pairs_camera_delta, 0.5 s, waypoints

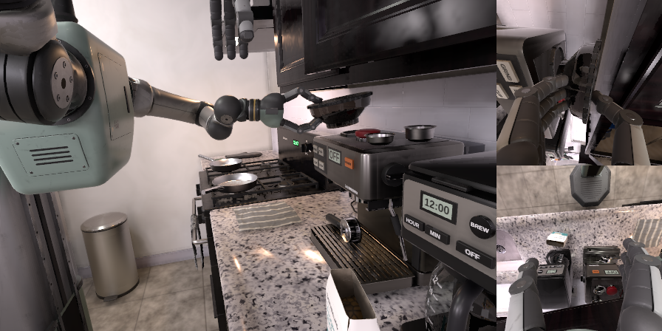R -17 -194 440, 9 97 23, -19 -21 96, 126, tips 0 -75 145, 23 74 147, 0 74 147, -23 74 147. L 178 -144 746, 100 3 -6, 1 -97 -24, 35, tips 0 27 145, 23 -24 146, 0 -27 146, -23 -23 146. Camera 441, -9 -97 -22

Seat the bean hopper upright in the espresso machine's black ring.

R: position x=+0 y=+0 z=+0 rotation rx=+0.0 ry=+0.0 rz=-0.1 | L: position x=+24 y=-5 z=+11 rotation rx=-0.2 ry=-2.0 rz=-0.4 grip=-15 thumb thumb_x=+0 thumb_y=-25 thumb_z=-9 index index_x=+0 index_y=+14 index_z=-4 middle middle_x=+0 middle_y=+17 middle_z=-6 ring ring_x=+0 ring_y=+14 ring_z=-4
